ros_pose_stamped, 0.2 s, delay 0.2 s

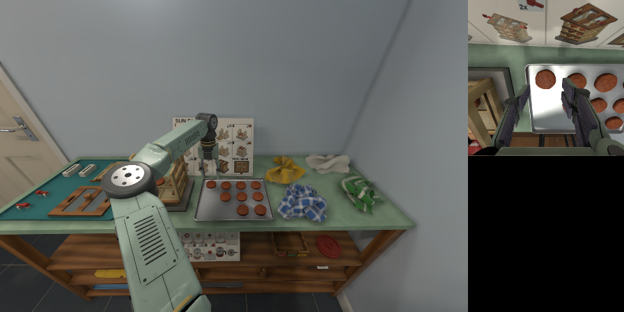R 812 96 72, -12 0 -99, -1 -100 0, 57. Base. Camera 245 -2 542, 84 -2 -55, -2 -100 0
pose: {position: {x: 0.8119, y: 0.0958, z: 0.0718}, orientation: {x: -0.998, y: 0.005, z: 0.061, w: 0.002}}
gripper: {position: 0.0571}
base: {forward: 0.0000, left: 0.0000, turn_left: 0.000}

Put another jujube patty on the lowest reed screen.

pose: {position: {x: 0.8119, y: 0.0960, z: 0.0292}, orientation: {x: -0.998, y: 0.004, z: 0.062, w: 0.002}}
base: {forward: 0.0001, left: 0.0001, turn_left: 0.000}
